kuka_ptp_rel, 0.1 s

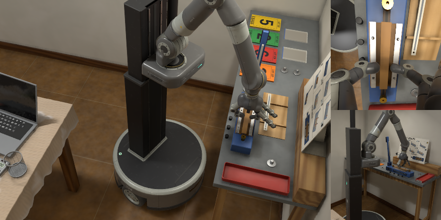R joints -2 24 0 126 7 35 -45, 486 46 87, 1 13 -99, 92 39 6, 22, tips 0 -25 157, 30 123 158, 0 20 159, -30 122 159. Torso joints 783. Base. Camera 921 -1196 1495, -40 54 -74, 79 61 2

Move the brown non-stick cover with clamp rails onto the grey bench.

GRIP(19.6)
SET_thumb({thumb_x 0.0, thumb_y 0.9, thumb_z 0.6})
